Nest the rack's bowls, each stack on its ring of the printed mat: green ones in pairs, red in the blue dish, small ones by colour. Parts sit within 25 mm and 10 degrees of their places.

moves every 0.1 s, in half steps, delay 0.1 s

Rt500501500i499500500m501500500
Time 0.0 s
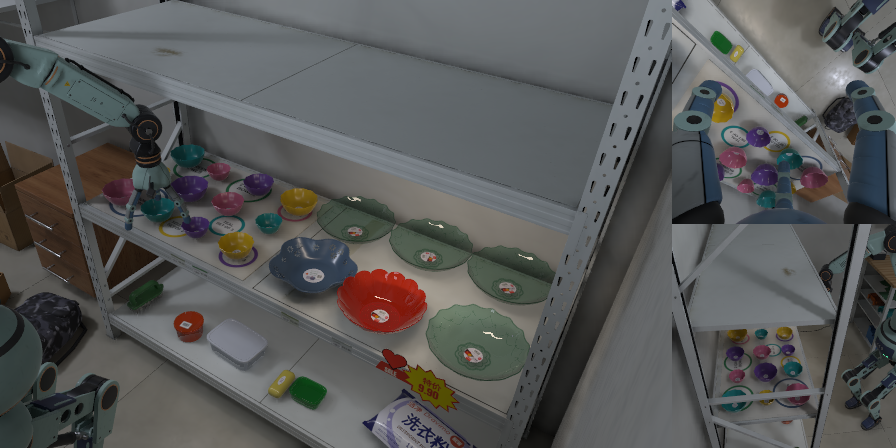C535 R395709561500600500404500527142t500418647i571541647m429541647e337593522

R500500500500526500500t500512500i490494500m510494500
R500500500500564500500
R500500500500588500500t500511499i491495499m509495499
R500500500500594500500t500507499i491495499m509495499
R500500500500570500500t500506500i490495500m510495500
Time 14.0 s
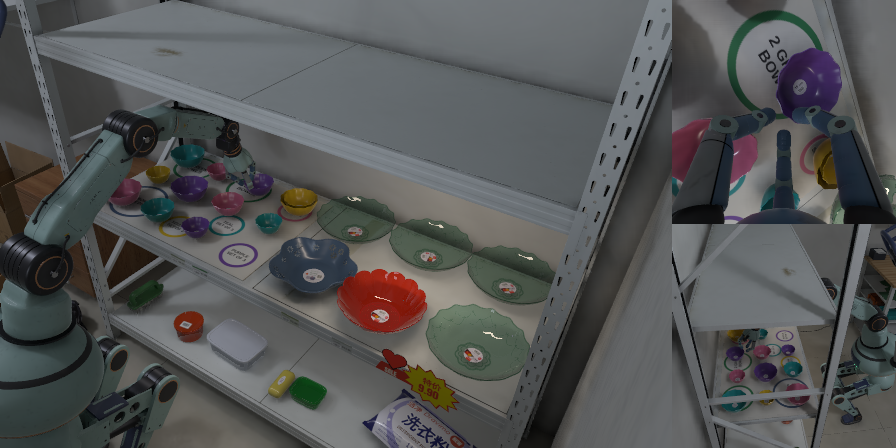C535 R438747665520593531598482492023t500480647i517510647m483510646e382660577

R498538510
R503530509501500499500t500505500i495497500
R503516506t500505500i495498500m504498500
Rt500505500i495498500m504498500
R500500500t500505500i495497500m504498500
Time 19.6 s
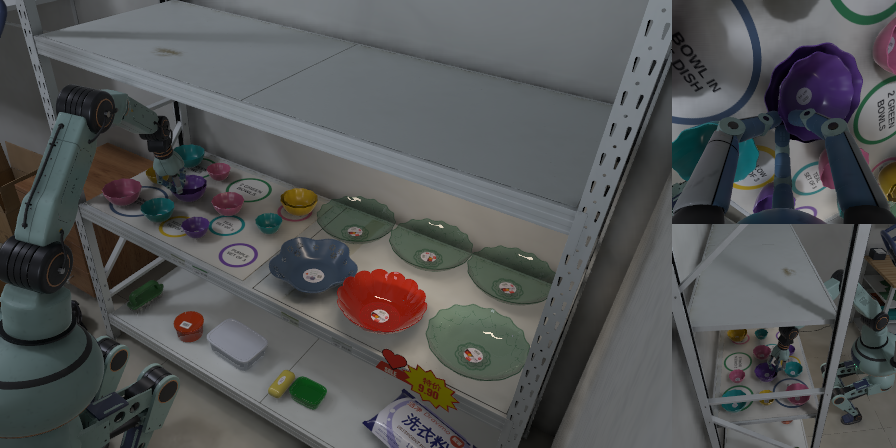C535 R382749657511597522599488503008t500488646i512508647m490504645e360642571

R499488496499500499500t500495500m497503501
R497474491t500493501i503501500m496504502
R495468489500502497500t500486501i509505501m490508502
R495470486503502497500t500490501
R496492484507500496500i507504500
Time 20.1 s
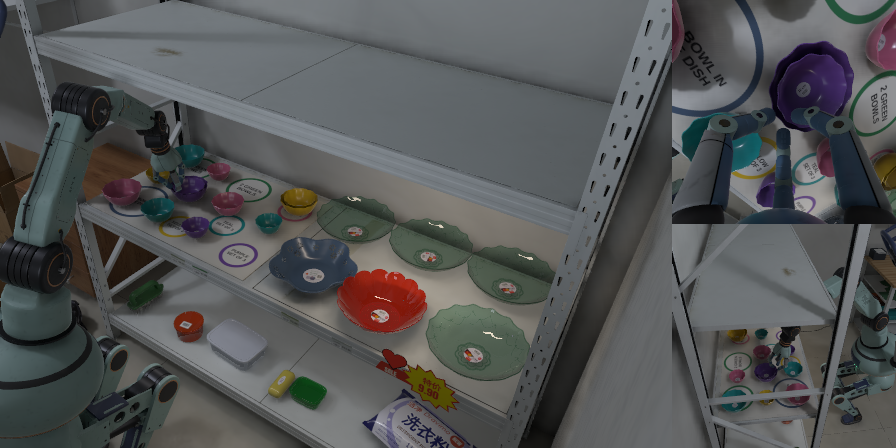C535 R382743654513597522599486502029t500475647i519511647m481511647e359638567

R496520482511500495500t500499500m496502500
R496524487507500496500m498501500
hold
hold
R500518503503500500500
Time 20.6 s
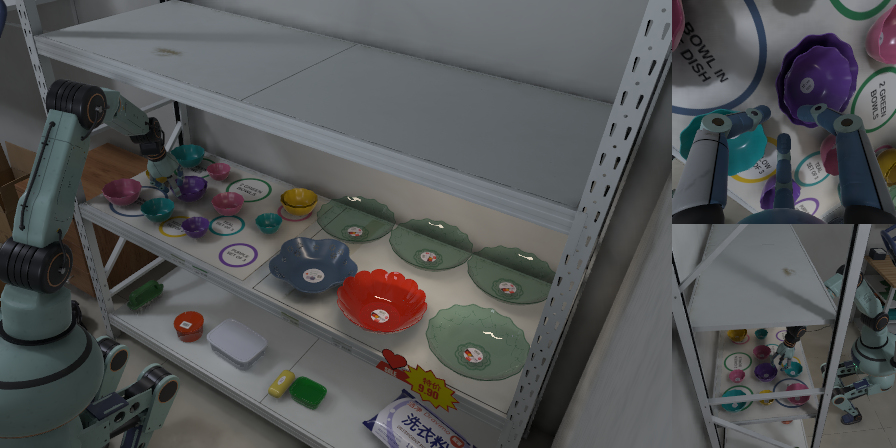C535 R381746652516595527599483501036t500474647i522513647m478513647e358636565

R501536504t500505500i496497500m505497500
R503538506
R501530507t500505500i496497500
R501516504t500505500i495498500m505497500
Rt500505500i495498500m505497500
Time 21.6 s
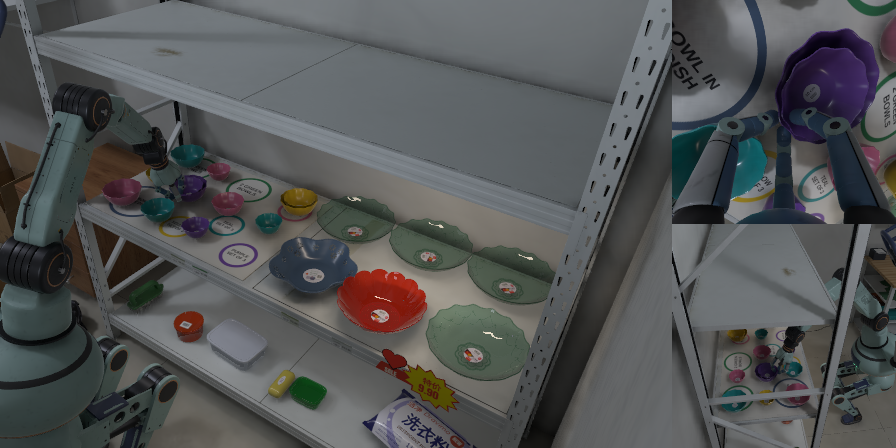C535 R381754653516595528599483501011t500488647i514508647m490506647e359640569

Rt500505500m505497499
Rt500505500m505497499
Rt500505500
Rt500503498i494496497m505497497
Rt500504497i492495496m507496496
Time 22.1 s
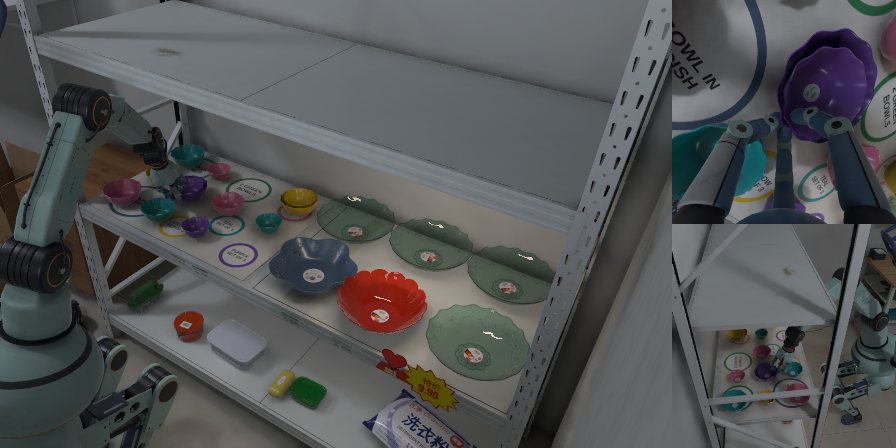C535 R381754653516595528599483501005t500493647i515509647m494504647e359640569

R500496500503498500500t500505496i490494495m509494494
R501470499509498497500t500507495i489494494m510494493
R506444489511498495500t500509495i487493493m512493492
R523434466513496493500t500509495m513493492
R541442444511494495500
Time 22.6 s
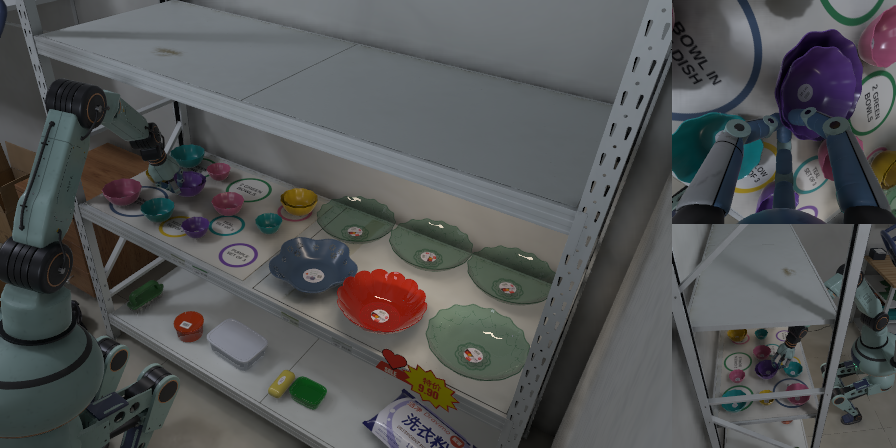C535 R384744650518592536598480502002t500493646i513507646m495503646e358633561

R555464425507492496500m513493492
R562488415501492499500
R562500415500492500500
R561500419500492500500
R559500420500492500500
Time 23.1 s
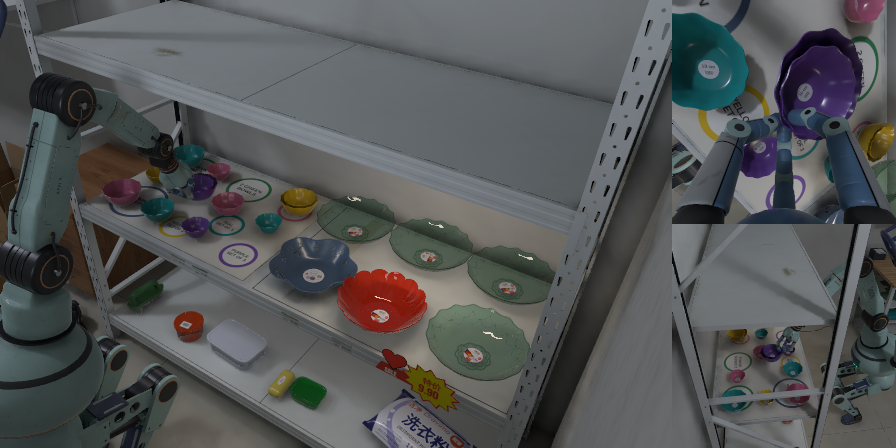C535 R400740628516590541597479508002t500493646i513507646m495503646e360625545

R557500423500492500500t500510495i486493492m513492491
R557500420499490499500t500511494i484492491m515491489
R561500416499490499500t500510495i486493492m513492491
R562502415500492500500
R564502413500492500500t500511494i484492491m515491490
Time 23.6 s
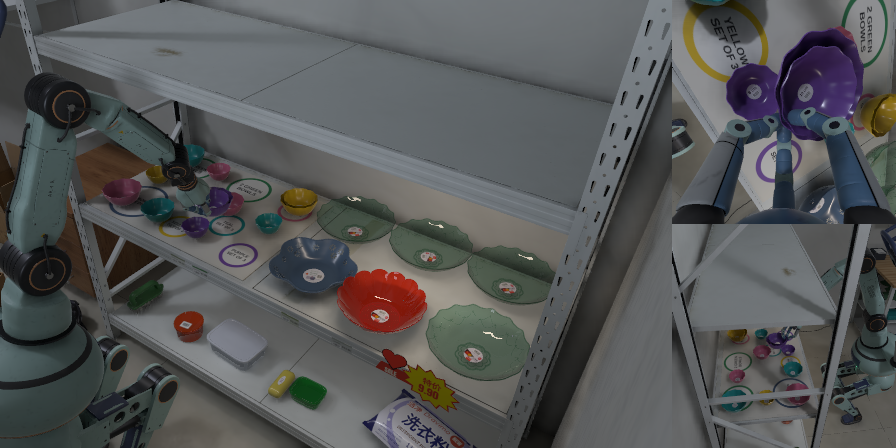C535 R416740606512590543596479516002t500493646i513507646m495503646e361623538

R565502412499490499500t500512493i482491490m517490488
R562502415499490499500t500513492i482490489m518490487
R552500427499492499500
R539500446499494499500
R519502473
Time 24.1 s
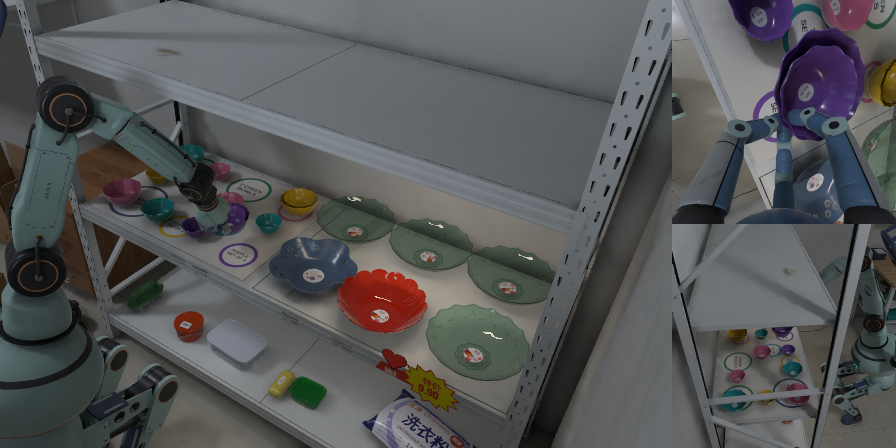C535 R431740585509589544595479524001t500494645i513506646m495503646e366623536

Rt500508496i487494493m512493492
hold
hold
R517498478499498501500t500509495
R533500457497498500500
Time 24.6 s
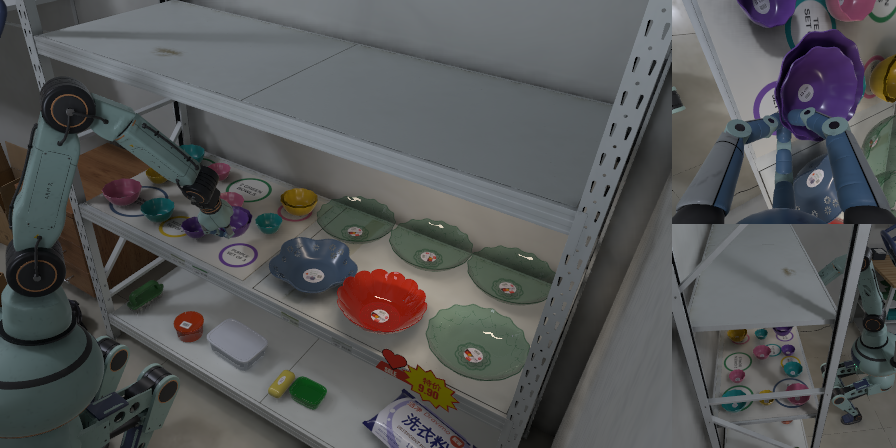C535 R432740584509590543595479524002t500493646i513506646m495503646e367623536

R535520455494498500500
R525542468493498501500
R514552483493500501500
R504552496493500501500
R500542500t500504497i491496495m507496495
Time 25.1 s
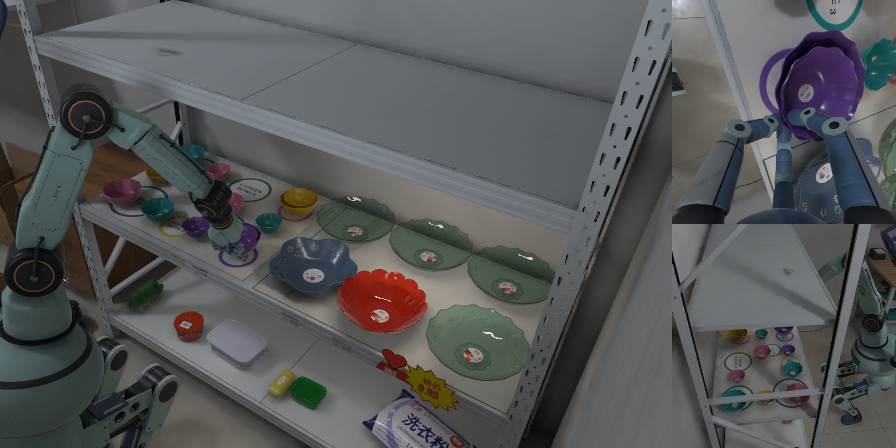C535 R439750575507592538595482527002t500493646i513507646m495503646e377628538

R500530500497500500500t500494499i499500498m496502498
R500514500t500488500i504503500m489506500
Rt500488501i505504501m489507501
Rt500490502i505504501m490507502
Rt500496501i502502501m495503501
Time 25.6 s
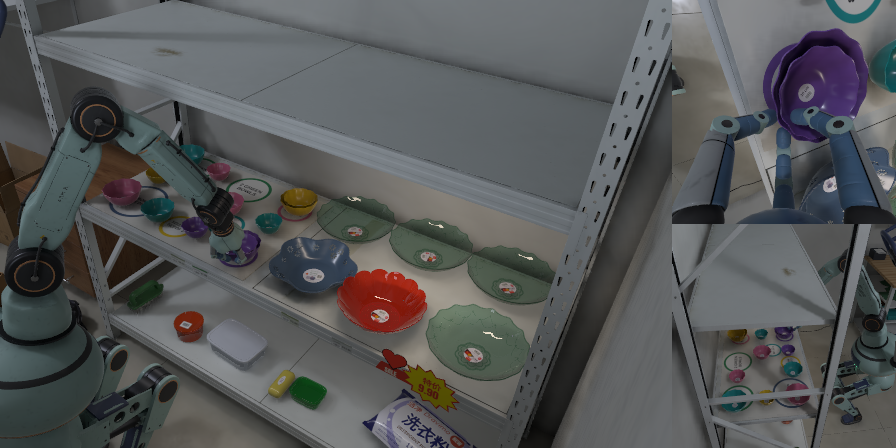C535 R439754575507593537595482527022t500481646i517510646m484509646e379630539

R499496499t500497500i502501500m497502500
R497484494t500499500m498501500
R496468490t500501500i499499500m501499500
R490458493500498500500t500506499i494496498m506497498
R482454501500496500500t500501500i499500500m501500500
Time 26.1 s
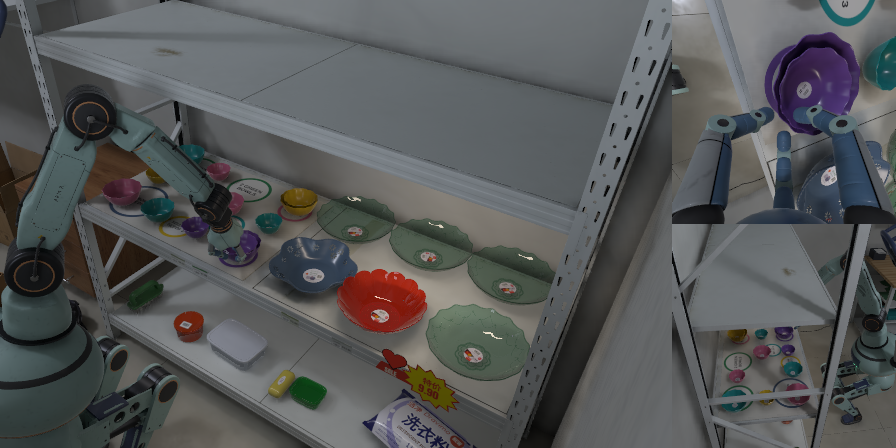C535 R438748574507593537594482528023t500480646i517510646m483510646e375627537

R461466526501490499500
R438480551503482500500i502501501m498501501
R425492564501476501500
R421500571499474501500
R422510572496476501500
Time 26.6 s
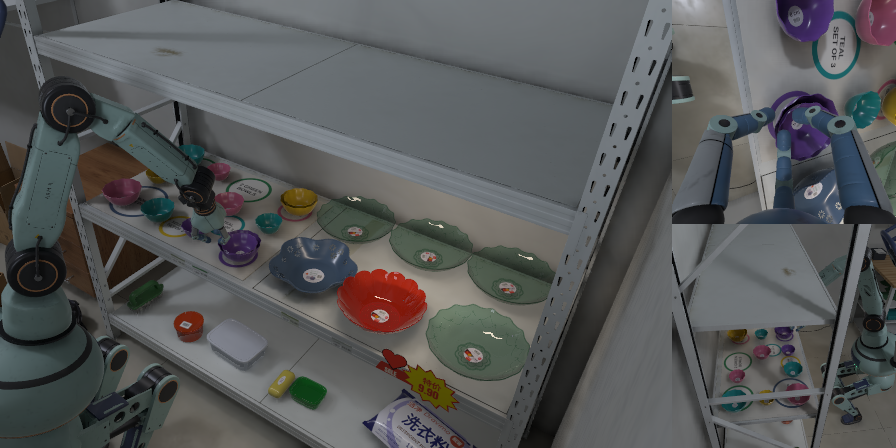C535 R421743587501593538588481543024t500480647i517510647m483510646e365623537

R424518568496476501500
R438522554497480500500
R457522539499484501500
R478514521
hold
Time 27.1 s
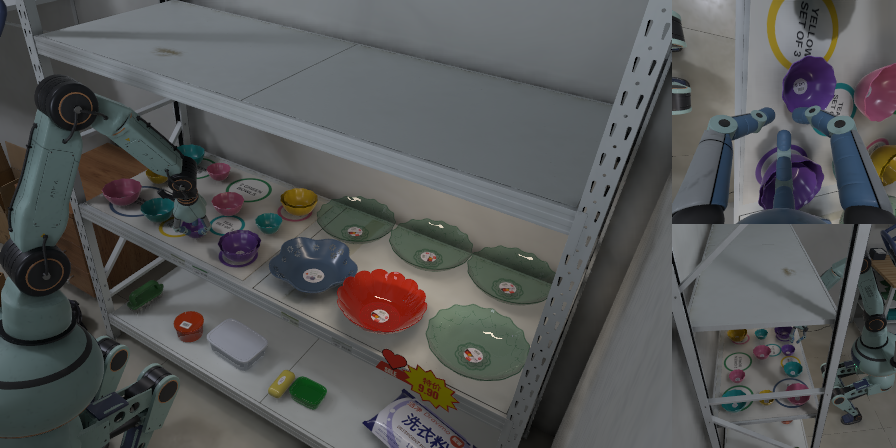C535 R407748600495594535580483557024t500480647i517510647m483510646e365625541

R499500499500500500500
hold
hold
R498516507
R497532511t500505500i496498500m504498500
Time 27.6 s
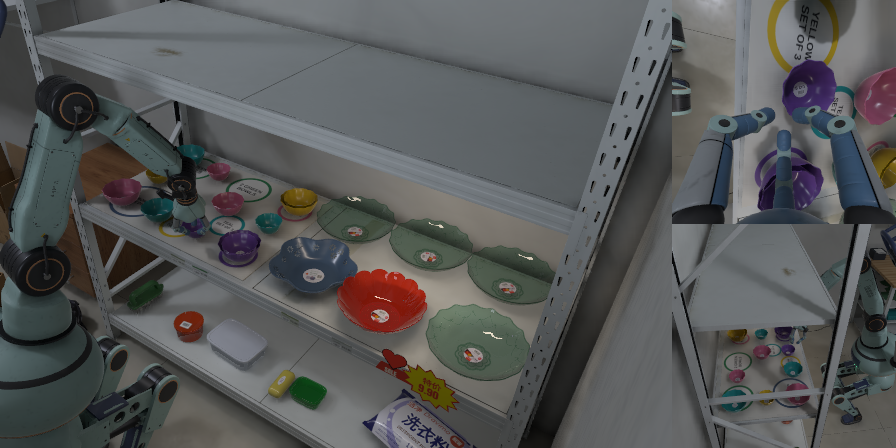C535 R406749600495594534580483557024t500480647i517510647m483510646e365625542

R497534511500498500500
R497526508t500505500i495497500m504497500
R500514506t500505500i495497500m504497500
R500506503t500505500i495497500m504497500
Rt500505500i495497500m504498500
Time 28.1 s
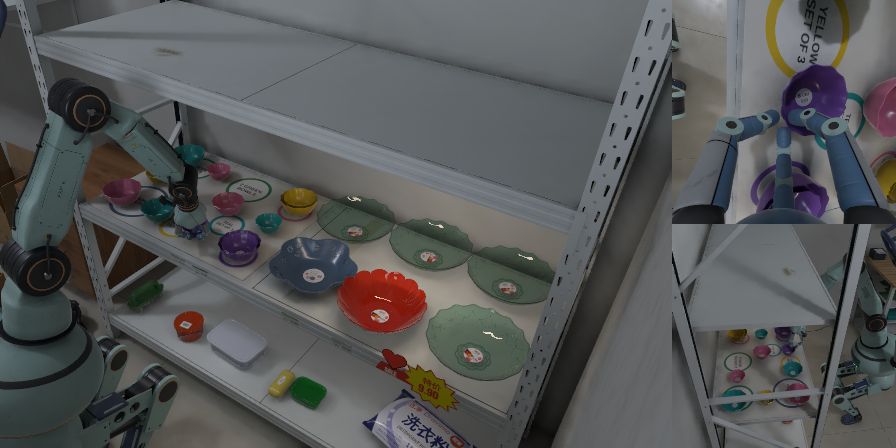C535 R406755602495594534580483558010t500487647i511506647m488507647e369628545

Rt500505500i495497500m505498500
Rt500505500i495497500m505498500
Rt500501500i498499499m501500500
Rt500505497i491495494m508496495
Rt500511493i484491488m514492490
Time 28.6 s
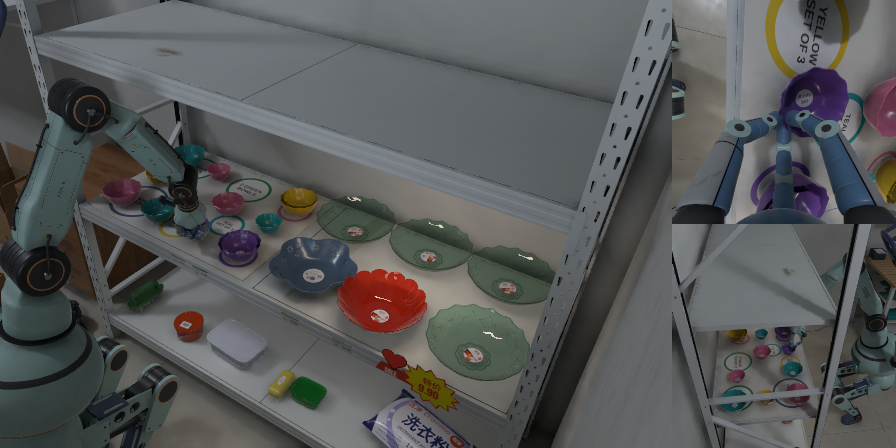C535 R406755602495594534580483558003t500491647i509505648m491505647e369628545

R500496500t500515491i479488485m519490487
R501474499503502500500
R506450494503504500500m517493489
R523436483503508500500
R542434471503512500500t500512493
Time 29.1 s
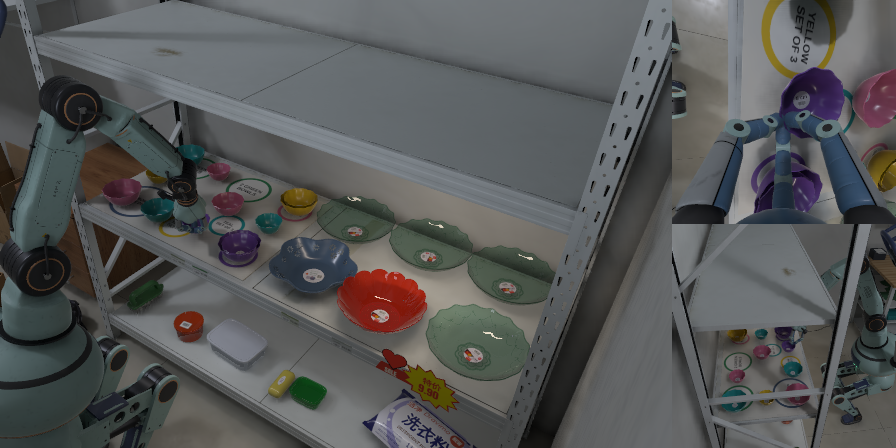C535 R408746601496593536582482555000t500493646i508504647m493503645e364624540

R562456460501518501500
R574482450500522500500
R582496446500524500500
R579500449500524500500
R564502457499520499500
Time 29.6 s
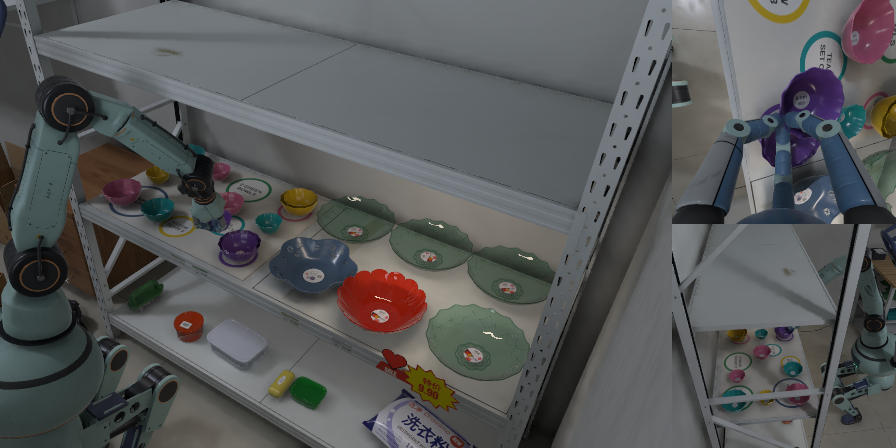C535 R428740588502593538591482537000t500493646i508504646m493503645e367624537

R546500470499514499500i481488486m517494490
R523500483
hold
hold
hold
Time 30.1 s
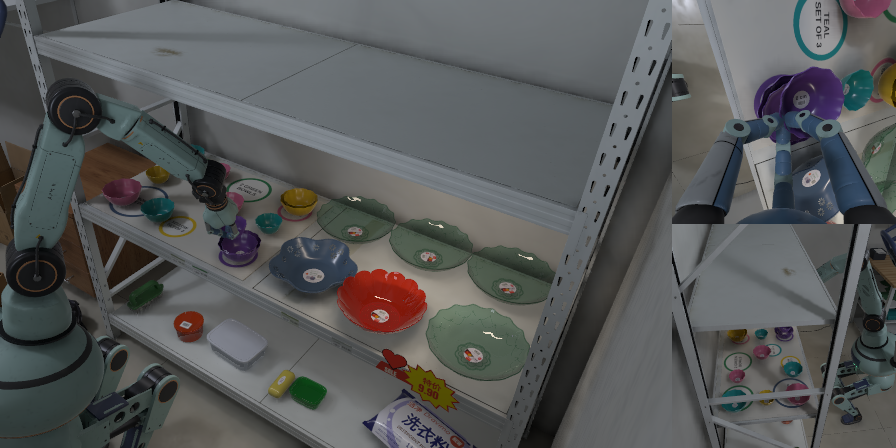C535 R434740583505593537593482532000t500493646i508504647m493503645e369625537

R514504492497506500500
R529510484493510501500m517495490
R524518488487506501500
R513526496483504503500
R504526501483502503500
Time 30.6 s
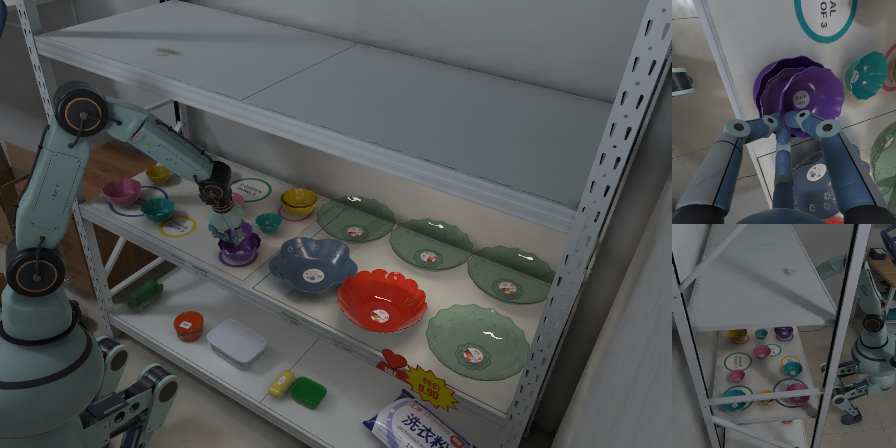C535 R439744581506596528595486528000t500493645i508504647m493503645e373627539

R501520501486500503500
R500514500490500501500
R499514501493500501500t500509495i485490490m513496493
R499512501493500501500t500503498i495497497m505499498
R500510500493500501500t500499500i501501500m499501500
